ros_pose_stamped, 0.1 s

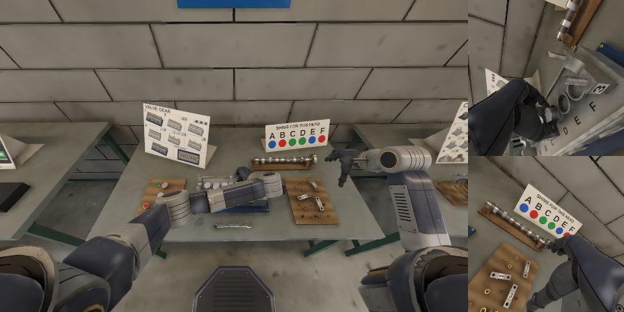R 467 -391 247, 0 0 -100, 100 0 0, 96, tips 15 -12 123, 21 106 124, 4 106 125, -13 107 122, -28 104 102. L 484 -23 119, -1 52 -85, -100 -1 0, 14, tips 15 -26 124, 15 -65 126, 7 -45 63, -10 -42 56, -22 -42 51. Base. Head 0 49. Camera 112 -2 742, 66 0 -75, 0 -100 0
right_pose: {position: {x: 0.4669, y: -0.3910, z: 0.2470}, orientation: {x: 0.707, y: 0.707, z: 0.002, w: 0.001}}
right_gripper: {position: 0.0960}
right_thumb: {thumb_x: 0.0150, thumb_y: -0.0120, thumb_z: 0.1231}
right_index: {index_x: 0.0211, index_y: 0.1057, index_z: 0.1242}
right_middle: {middle_x: 0.0039, middle_y: 0.1063, middle_z: 0.1253}
right_ring: {ring_x: -0.0125, ring_y: 0.1067, ring_z: 0.1216}
right_little: {little_x: -0.0282, little_y: 0.1044, little_z: 0.1022}
left_pose: {position: {x: 0.4844, y: -0.0233, z: 0.1190}, orientation: {x: -0.685, y: 0.676, z: 0.194, w: 0.190}}
left_gripper: {position: 0.0144}
left_thumb: {thumb_x: 0.0151, thumb_y: -0.0257, thumb_z: 0.1243}
left_index: {index_x: 0.0154, index_y: -0.0649, index_z: 0.1256}
left_middle: {middle_x: 0.0069, middle_y: -0.0452, middle_z: 0.0626}
left_ring: {ring_x: -0.0101, ring_y: -0.0424, ring_z: 0.0559}
left_little: {little_x: -0.0220, little_y: -0.0419, little_z: 0.0506}
base: {forward: 0.0000, left: 0.0000, turn_left: 0.000}
head: {pan: 0.001, tilt: 0.851}

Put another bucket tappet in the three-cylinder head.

right_pose: {position: {x: 0.4668, y: -0.3909, z: 0.2471}, orientation: {x: 0.707, y: 0.707, z: 0.001, w: 0.001}}
left_pose: {position: {x: 0.4843, y: -0.0233, z: 0.1161}, orientation: {x: -0.684, y: 0.677, z: 0.194, w: 0.190}}
left_gripper: {position: 0.0108}
left_thumb: {thumb_x: 0.0151, thumb_y: -0.0266, thumb_z: 0.1238}
left_index: {index_x: 0.0154, index_y: -0.0640, index_z: 0.1251}
left_middle: {middle_x: 0.0069, middle_y: -0.0444, middle_z: 0.0632}
left_ring: {ring_x: -0.0106, ring_y: -0.0419, ring_z: 0.0564}
left_little: {little_x: -0.0217, little_y: -0.0420, little_z: 0.0505}
base: {forward: 0.0001, left: 0.0000, turn_left: 0.000}
